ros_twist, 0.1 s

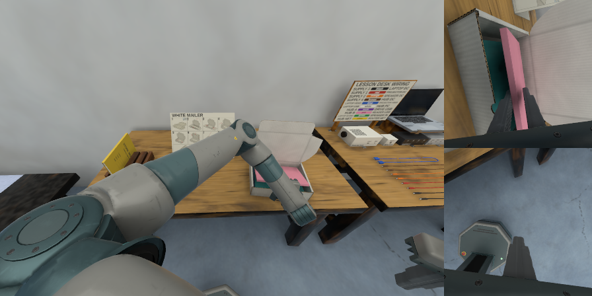R 425 -300 218, 0 0 -100, 1 -100 0, 0. L 692 45 88, 80 39 -45, 41 19 89, 22. Base. Head 33 40. Camera 126 42 708, 64 41 -64, 54 -84 0

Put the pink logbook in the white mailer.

right_twist: {linear: {x: 0.004, y: 0.002, z: -0.001}, angular: {x: 0.00, y: 0.00, z: 0.00}}
right_gripper: {position: 0.000}
left_twist: {linear: {x: 0.021, y: 0.011, z: -0.008}, angular: {x: -0.31, y: 0.66, z: 0.00}}
left_gripper: {position: 0.035}
cmd_vel: {linear: {x: 0.000, y: 0.000}, angular: {z: 0.00}}
head: {pan: 0.00, tilt: 0.00}
